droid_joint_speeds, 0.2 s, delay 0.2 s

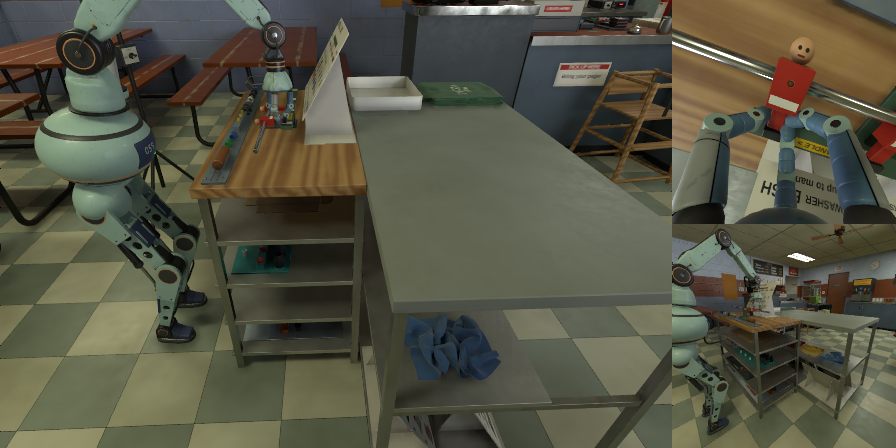R joints -6 34 97 -10 42 -66, 514 28 909, 1 -10 -100, 20 98 -9, 10, tips 0 -23 146, 10 4 142, 0 5 144. Torso joints 286. Base. Camera 645 -1222 1332, 3 83 -56, 100 -4 0

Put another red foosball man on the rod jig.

[0.01, 0.02, -0.04, 0.01, 0.02, -0.01, 0.92, 0.000, -0.066, 0.020, 0.056, 0.025, 0.021, -0.060, 0.045, 0.035, 0.000, 0.000, 0.000, 0.00]
